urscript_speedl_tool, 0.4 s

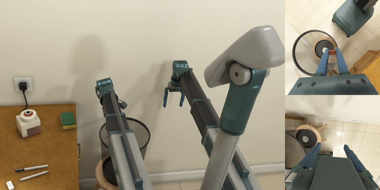R 269 1094 1428, 0 100 0, 98 0 18, 80. L -13 1080 1174, 29 94 -17, -49 0 -87, 23. Camera 1917, 6 59 81, 100 -10 0

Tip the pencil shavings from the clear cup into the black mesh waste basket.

speedl(in_tool([0.000, 0.000, 0.000, 0.00, 0.00, 0.00]), a=5) # right
rq_move(0) # right
speedl(in_tool([0.038, -0.142, -0.039, 0.39, 0.49, -0.80]), a=5) # left
rq_move(200) # left
